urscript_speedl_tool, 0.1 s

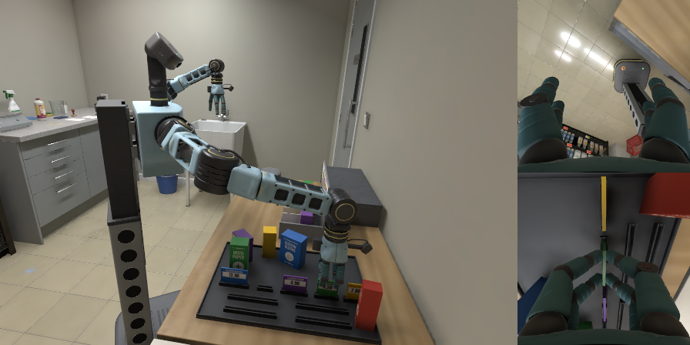R 208 517 609, 0 100 0, -13 0 -99, 0, tips 19 -7 131, 19 8 131, -19 8 131, -19 -7 131. L -212 210 1522, 0 100 0, 42 0 -91, 112, tips 19 66 131, 19 -66 131, -19 -66 131, -19 66 131. Base. Camera 1431, 1 34 94, 100 -4 0

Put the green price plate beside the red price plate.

speedl(in_tool([0.000, 0.002, -0.044, 0.00, 0.00, 0.00]), a=5) # right
rq_move(255) # right
set_thumb([0.000, 0.000, 0.000]) # right
set_index([0.000, 0.000, 0.000]) # right
set_middle([0.000, 0.000, 0.000]) # right
set_ring([0.000, 0.000, 0.000]) # right
speedl(in_tool([0.000, 0.000, 0.000, 0.00, 0.00, 0.00]), a=5) # left
rq_move(0) # left
set_thumb([0.000, 0.000, 0.000]) # left
set_index([0.000, 0.000, 0.000]) # left
set_middle([0.000, 0.000, 0.000]) # left
set_ring([0.000, 0.000, 0.000]) # left
set_base([0.000, 0.000, 0.00])
